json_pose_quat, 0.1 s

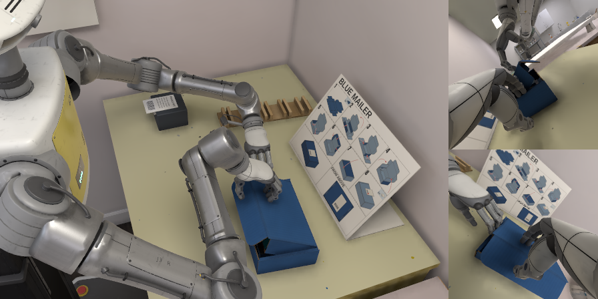R 535 24 149, -6 0 -100, 100 4 -6, 56, tips 13 17 134, 25 88 135, 7 91 135, -11 90 131. L 577 156 67, 2 -51 -86, -3 86 -51, 60, tips 12 -13 134, 24 -88 135, 7 -89 135, -11 -89 131. Base. Camera 328 -710 1074, 12 70 -71, 99 -16 1
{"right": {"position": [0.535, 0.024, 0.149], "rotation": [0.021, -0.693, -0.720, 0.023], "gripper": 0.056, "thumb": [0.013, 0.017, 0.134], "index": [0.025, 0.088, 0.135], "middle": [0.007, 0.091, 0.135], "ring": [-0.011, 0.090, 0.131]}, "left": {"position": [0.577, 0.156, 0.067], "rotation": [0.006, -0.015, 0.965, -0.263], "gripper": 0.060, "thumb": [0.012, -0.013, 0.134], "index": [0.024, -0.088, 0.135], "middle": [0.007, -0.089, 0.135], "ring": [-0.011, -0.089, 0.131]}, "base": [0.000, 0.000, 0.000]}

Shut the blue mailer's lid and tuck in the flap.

{"right": {"position": [0.540, 0.023, 0.147], "rotation": [0.018, -0.693, -0.720, 0.017], "gripper": 0.058, "thumb": [0.013, 0.012, 0.134], "index": [0.025, 0.090, 0.135], "middle": [0.007, 0.090, 0.135]}, "left": {"position": [0.577, 0.156, 0.060], "rotation": [0.002, -0.018, 0.968, -0.252], "gripper": 0.044, "middle": [0.006, -0.079, 0.134], "ring": [-0.011, -0.090, 0.131]}}
